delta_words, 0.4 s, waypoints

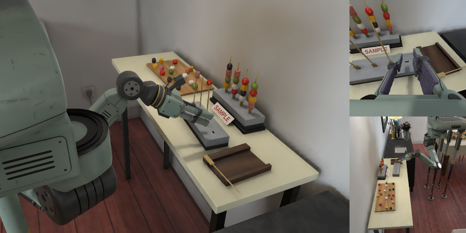R 105 490 806, 87 46 17, 18 2 -98, 26. Base. Camera 598, 2 53 85, 100 -4 0

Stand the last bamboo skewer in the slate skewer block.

R right 20 down 1 near 48 tipnear 3 cw 19 tipleft 16 B500500500
